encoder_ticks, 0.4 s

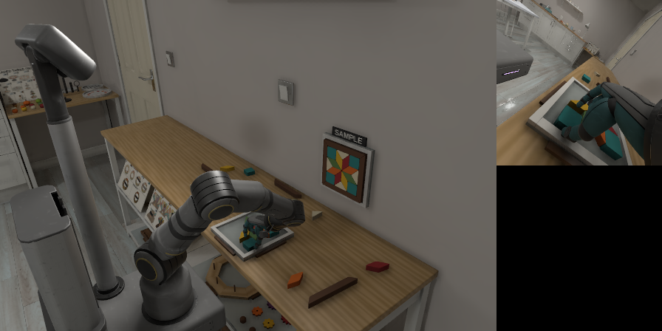R joints 63 35 56 114 20 66 -106, 365 50 36, -21 22 -95, 0 98 22, 30, tips 13 9 104, 12 66 105, 5 37 55. Torso joints 439. Base. Camera -151 -742 764, 49 75 -44, 82 -57 -5
2767,2448,2690,3349,2281,2796,842,30,13,9,104,12,66,105,5,37,55,439,0,0,2048

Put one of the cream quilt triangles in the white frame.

2752,2452,2700,3360,2294,2775,850,29,13,11,104,12,66,105,5,37,59,439,0,0,2048
